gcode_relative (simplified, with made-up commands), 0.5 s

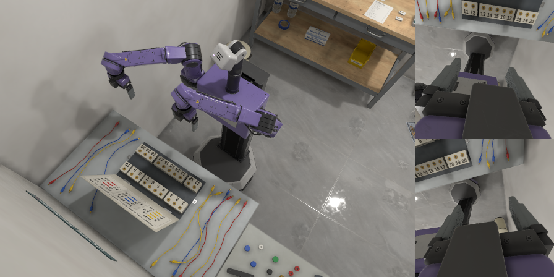R 392 -400 1284, -1 0 -100, 0 -100 0, 94. L 357 -43 1312, 0 0 -100, 0 -100 0, 94. Base. Camera 824 423 2477, -36 -26 -90, -61 79 1

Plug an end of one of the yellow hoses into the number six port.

T1 G91 G1 X-1.4 Y-0.8 Z0.2
T2 G91 G1 X-0.2 Y-0.6 Z0.7
M100 (base) 3.3 0.0 1.0
